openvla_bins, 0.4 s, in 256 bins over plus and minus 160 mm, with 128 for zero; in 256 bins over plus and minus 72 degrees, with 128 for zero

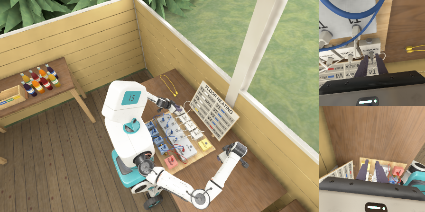R 386 320 1149, -3 40 91, -88 42 -21, 27. L 176 24 1603, 63 18 75, -47 -68 56, 28. Base. Camera 1383, -8 -59 -80

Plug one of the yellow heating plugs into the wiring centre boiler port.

128 128 128 128 128 128 53 128 127 127 128 128 128 59 128 128 128
